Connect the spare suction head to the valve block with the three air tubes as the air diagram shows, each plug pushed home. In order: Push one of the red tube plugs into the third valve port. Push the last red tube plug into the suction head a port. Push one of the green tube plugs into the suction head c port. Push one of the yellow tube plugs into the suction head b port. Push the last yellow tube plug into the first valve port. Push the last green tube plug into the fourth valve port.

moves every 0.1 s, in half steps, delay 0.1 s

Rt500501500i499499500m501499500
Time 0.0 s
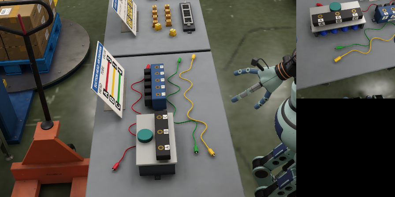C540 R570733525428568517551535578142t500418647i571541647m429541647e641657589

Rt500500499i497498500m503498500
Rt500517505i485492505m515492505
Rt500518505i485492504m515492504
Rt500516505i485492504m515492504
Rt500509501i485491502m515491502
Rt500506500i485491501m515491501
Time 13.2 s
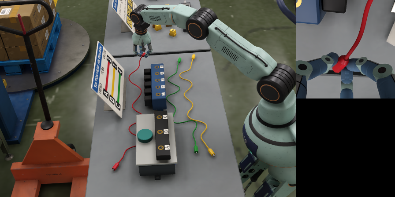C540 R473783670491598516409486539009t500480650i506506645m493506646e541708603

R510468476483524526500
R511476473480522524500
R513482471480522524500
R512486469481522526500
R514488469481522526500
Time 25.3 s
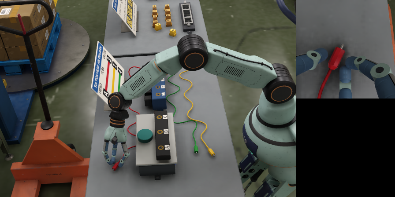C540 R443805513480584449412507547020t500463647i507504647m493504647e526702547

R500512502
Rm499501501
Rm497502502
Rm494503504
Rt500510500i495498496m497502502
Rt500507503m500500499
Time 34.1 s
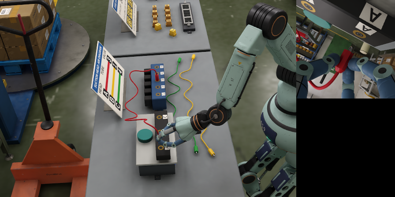C540 R493771510415552509490501400010t500482649i507508647m495508646e586671540

hold
hold
hold
hold
hold
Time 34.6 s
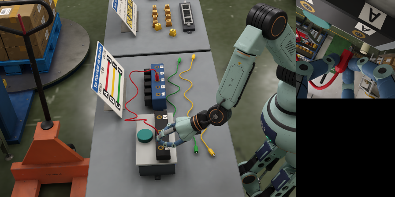C540 R493771510415553509490501400010t500482649i507508647m495508646e586671540

R502510500502500500500
R506520499504500499500
R506524497504500499500
R504524497504500499500
R500520498
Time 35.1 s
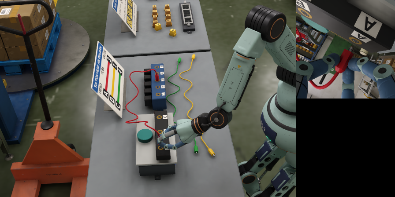C540 R494775510416553510490503401010t500482649i507508647m495508646e585673538

R500516498502500500500
R502516498
R501518496
R501520494
R500522492
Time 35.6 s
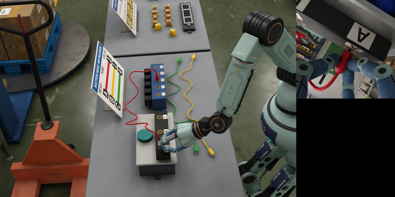C540 R494778509415552511490505401010t500482649i506508647m494508646e583675536

R501518494
R501516494500498498500
R499514494t500514495m505492497
Rt500519492i495492496m507489495
R499512496t500521491m506487495
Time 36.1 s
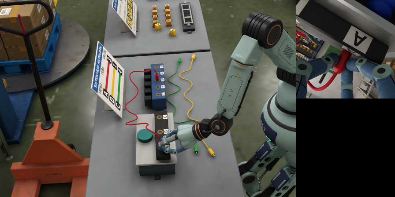C540 R494780509415552511490506401010t500480650i505506646m493506646e582676535

R498506500t500523489i495492496m506485494
R497500505t500523488i494492495m507484493
R497498505t500523488m507484492
R498496502
hold
hold
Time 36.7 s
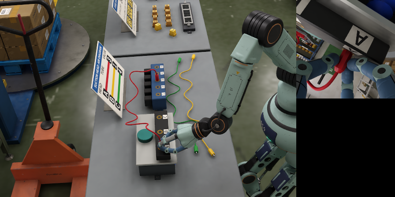C540 R494779509416553511491505401010t500481649i506508647m494507646e583675536

Rt500492498i506503500m494503500
Rt500493498
Rt500493498i506504500m494503500
R500500502t500489499i506504500m494503499
Rt500489501i507504501m495503500
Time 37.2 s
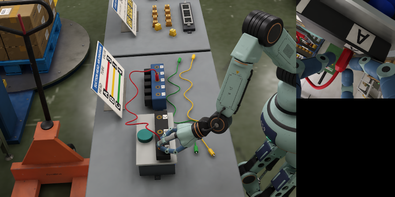C540 R494779509416553511491505401020t500474647i510510646m489510646e583675536

Ri508503502m497502501
Rt500497502i508503504m499500501
Ri505500503m501500501
Ri502498502
Ri501496502m501500500
Ri501496502
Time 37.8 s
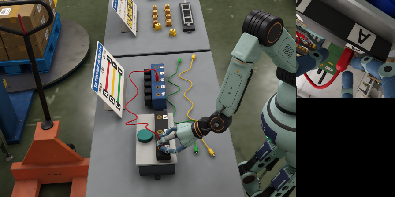C540 R494779510416553511491505401031t500464648i511511647m485512646e583675536

hold
R502500500i501498500
R512490498i502500499
R524480495500502500500i504503499
R529470494495508493500t500501499i501502498m499499500
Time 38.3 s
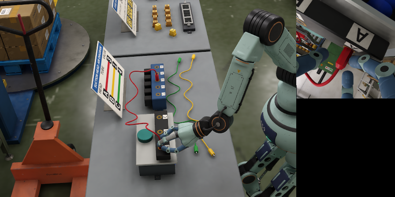C540 R496777509416553511490505401030t500464649i512508647m486512646e584674536

R531468494487514486500t500503499i501500499
R526468495481518483500t500503499i500498500m498498500
R520472496480520481500
R518472497480522479500t500502499
R518474499478522480500
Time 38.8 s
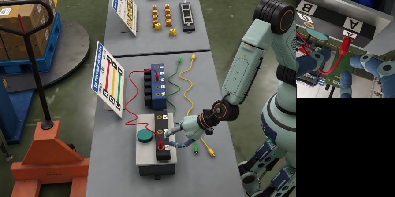C540 R503770508426566514476493403029t500467647i513508646m484510646e592667541

R518476501478522480500
R521480502480522479500
R521486504478522480500
R522494508478522480500
R521504512478522480500
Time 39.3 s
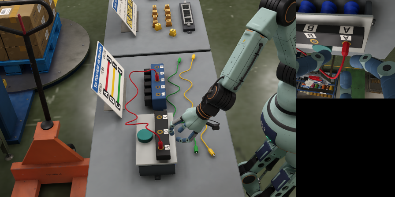C540 R509765508443581511454480414028t500468647i513508647m484510646e597663547

R519514515477522478500
R516518517480522479500
R514520518480522479500
R512524518478522480500
R510524519478522480500
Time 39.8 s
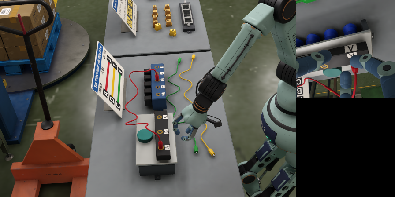C540 R515769512461592503433474430028t500468647i513508647m484510646e597663551

R508526519477522478500
R508526519478522480500
R508528519480522479500
R508528519480522479500
R508528519478522480500
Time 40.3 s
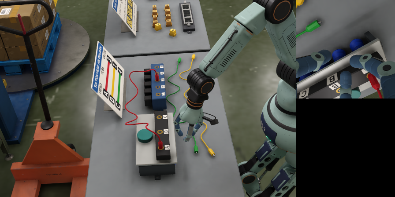C540 R517777517479597490416477451028t500468647i513508647m484510646e593664553

R508528519478522480500
R508530519478522480500
R508530519478522480500
R508530519478522480500
R508530519478522480500
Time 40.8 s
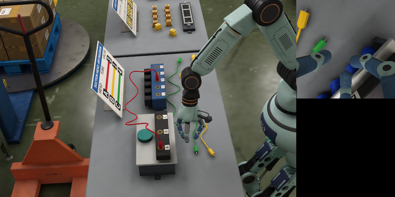C540 R519785522493596472405486474028t500468647i513508647m484510646e586667556

R508532519478522480500
R508530519478522480500
R510532519477522478500
R510532519480520479500
R511532516485514487500
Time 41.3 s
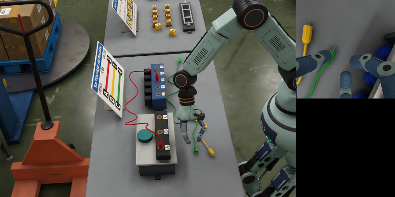C540 R522793526504588452400502496028t500468647i513508647m484510646e577672561

R511530514493508493500
R508518509
hold
R500500500500500500500
hold
Rt500494500i494496500m506496500
hold
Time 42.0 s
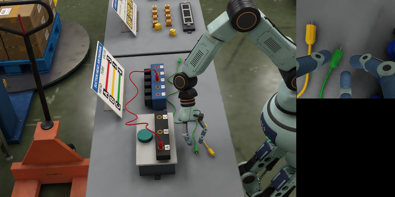C540 R524798529505585447400507501028t500468647i513508647m484510646e572676563

Rm506496501
Rm506497500
hold
hold
hold
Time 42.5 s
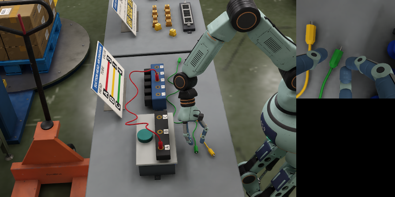C540 R524798529505585447400507501021t500462647i507504647m492505647e572676563

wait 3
R498512500
R498524500498498500500
R496534501498496500500
R496536501
R498530500
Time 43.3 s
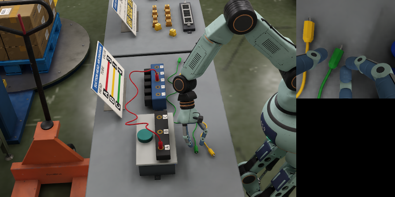C540 R523803529506584447400507499021t500462647i507504647m493504647e568679563

R500522500
hold
R502506500m498501501
Rm495501503
R502504498500500498500m492502504
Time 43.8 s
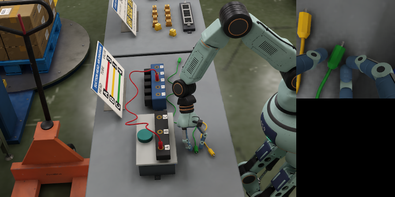C540 R523807529506584447400506499019t500462647i509504647m496503645e565682563

Rm489502505
Rm487503505
Rt500510500i495498497m492501503
Rt500507503m498499500
Rt500507503i495498497m499498499
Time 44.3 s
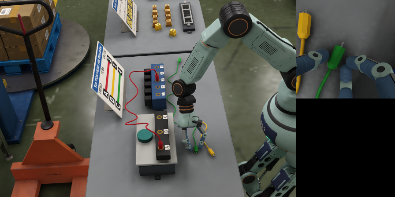C540 R522807529506584447400507499016t500467647i508504647m495503645e565682563

R502504500t500510501m500497498
Rt500513499m500498498
Rt500514498m501499499
Rt500515497m503500499
Rt500517496m505498500
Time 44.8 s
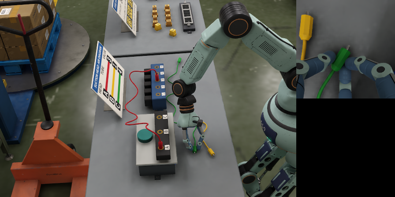C540 R523807529507584446400508499010t500475650i507504646m494503644e565682563

Rt500519494m507497499
Rt500522491m506494499
Rt500524488m506490496
Rt500524488m505486494
Rt500524487
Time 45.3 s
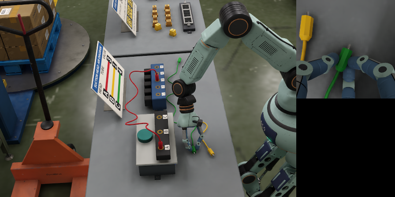C540 R523807529507584446400508499010t500481649i509507647m497508646e565682563

R498502498m503486494
R498488498t500524487m502486495
R498472498503498504500i493493496m502486495
R498456498510492508500
R498448498519486515500
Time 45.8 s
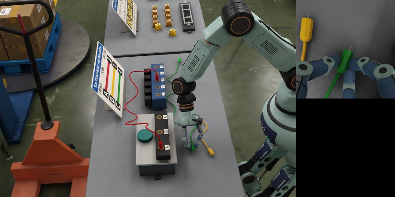C540 R522803529506585448400506498011t500483648i508509647m495510647e567680563

R494450501524484518500
R492454502524482518500
R489456504526482517500
R487456507526482519500
R487458509526482519500
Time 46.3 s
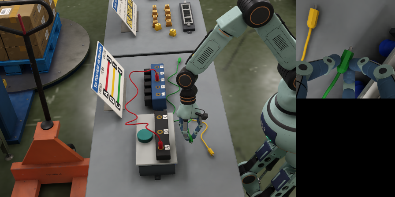C540 R520790530497595469402491482011t500483648i507509647m494510647e581670560

R488464511524482520500
R484466513524482520500
R485468515526482517500
R485470515526482517500
R485472517526484519500
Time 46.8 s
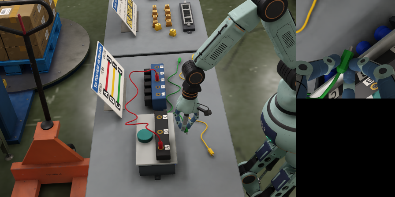C540 R516780534483598491410481462011t500483648i507509647m494510647e591664558

R485474517524484520500
R483476518524482520500
R483476516526482519500
R485478517526482519500
R487478517526482519500
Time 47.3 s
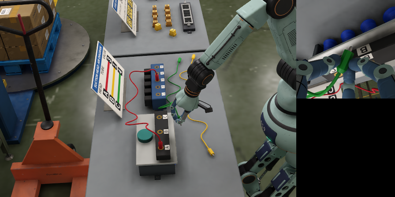C540 R511773539465593509421476443011t500483648i507509647m494510647e596662558

R487478517526482519500
R485480517526482519500
R483482518526482519500
R483486516526482519500
R483486516526482519500
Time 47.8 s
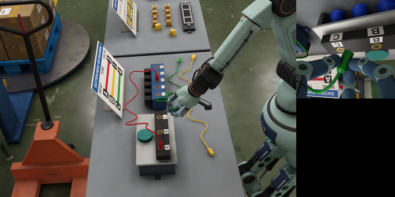C540 R507767544446581523437479426011t500483648i507509647m494510647e600660557

R481490516524482520500
R478494514524482520500
R476500511526482519500
R473506509526484517500
R469514510521484516500
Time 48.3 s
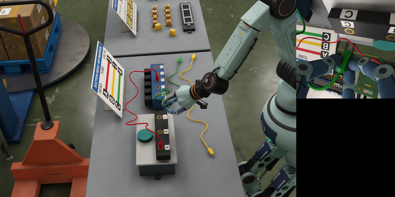C540 R500765549429563530453489413011t500483648i507510647m494510647e598661556

R465520511517486515500
R471526510512492510500
R481528508505498503500
R493518503
R498506500
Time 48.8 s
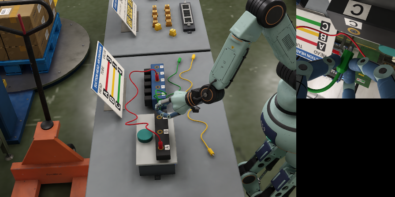C540 R493771551421553531460495408011t500483648i507510647m494510647e588667552

hold
hold
R501508504502500500500
R501516506504500499500
R501520506504500499500
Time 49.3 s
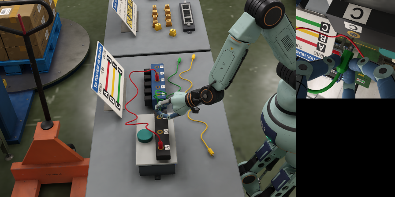C540 R493772552421553532460496408011t500483648i507510647m494510647e587667552

R499520504504500499500
R500518502
R500514498502500500500
R499514496
R499514496502500500500
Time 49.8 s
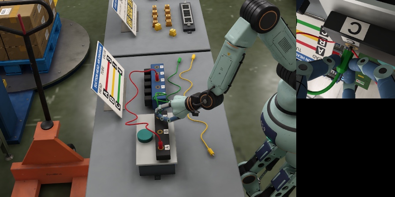C540 R493777552422553533460499408011t500483648i507510647m494510647e583670550

R499514496
R499516494
R499520494
R497522493
hold
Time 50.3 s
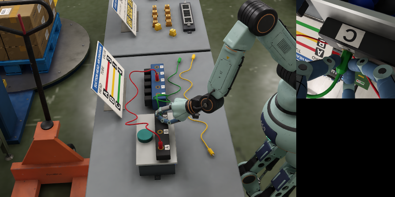C540 R493780552422552534460500408010t500483647i506509647m493510647e580672549

Rt500507499
Rt500512498i495492496
Ri494492496m507486494
Rt500518494m509489494
Rt500523489i495494496m509490494
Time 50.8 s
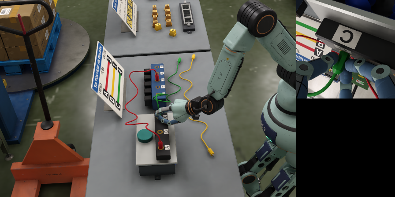C540 R493780551422552534460500408010t500479651i504506645m490506648e580673548

R496504503t500524489i494493496
R497498507
R497496507
R497496505t500512494
Rt500515492m508487494
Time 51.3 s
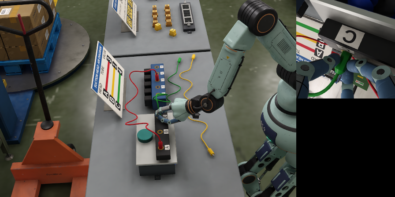C540 R493780552422553534460500408011t500482650i504508646m491509648e581672549

R496498503500500502500t500517491m507487494
Rt500521489m506488495
Rt500523487m505489495
Rt500507494i506503500m496502500
Rt500493497m494503500
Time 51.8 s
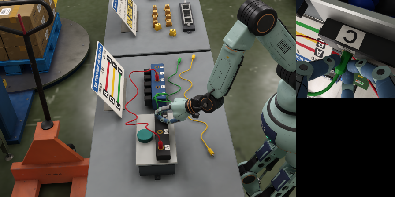C540 R493780552422552534460500408011t500484648i504509646m490510648e580672549

Ri507501500m493502500
Rt500492498i508500500m492500500
Rt500485501i507502500m499499500
Rt500486502i508503501m503499500
Rt500491503i508504503m505499500
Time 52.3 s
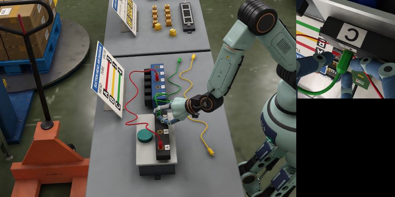C540 R493779552421552534460499408028t500469646i510511644m483512648e581672549

Ri506503504
Ri503502503
Ri501501502
R500502498i501501502
Ri501501502
hold
R502500500
R511490494i502500499
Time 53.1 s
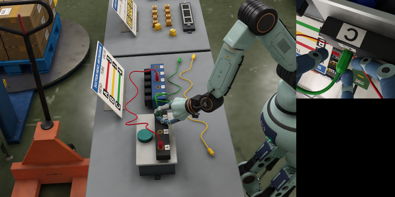C540 R493779552422552534460500408030t500463648i510512648m487511648e581672549

R524478487500500498500i502499498
R534466485492504491500t500501500i501498499m499499500
R538458485485510485500t500503499i501497500m498499499
R536456485480514479500t500503499i501497500m497499499
R532460486477514476500t500503499
